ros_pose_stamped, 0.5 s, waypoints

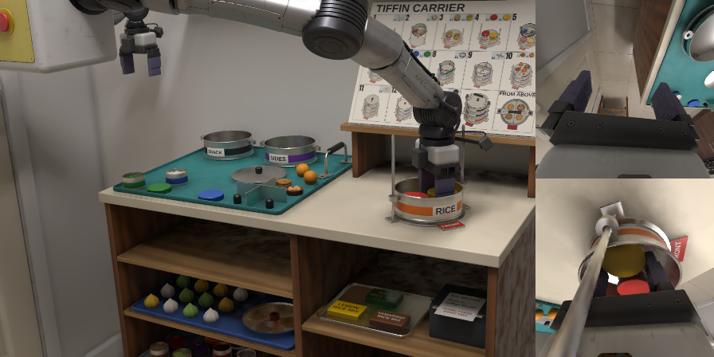R 474 -624 46, 0 0 -100, -63 -78 0, 58. L 559 300 238, 0 0 -100, 0 -100 0, 94. Base. Camera -860 -1215 532, 76 58 -29, 60 -80 -5
right_pose: {position: {x: 0.4739, y: -0.6239, z: 0.0465}, orientation: {x: -0.942, y: 0.335, z: -0.002, w: 0.001}}
right_gripper: {position: 0.0577}
left_pose: {position: {x: 0.5588, y: 0.2997, z: 0.2380}, orientation: {x: 1.000, y: 0.000, z: 0.000, w: 0.000}}
left_gripper: {position: 0.0940}
base: {forward: 0.0000, left: 0.0000, turn_left: 0.000}

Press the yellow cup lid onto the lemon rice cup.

right_pose: {position: {x: 0.4744, y: -0.6242, z: 0.0470}, orientation: {x: -0.942, y: 0.335, z: -0.001, w: 0.001}}
right_gripper: {position: 0.0727}
left_pose: {position: {x: 0.5586, y: 0.2999, z: 0.2380}, orientation: {x: 1.000, y: 0.000, z: 0.000, w: 0.000}}
base: {forward: -0.0005, left: -0.0001, turn_left: 0.000}
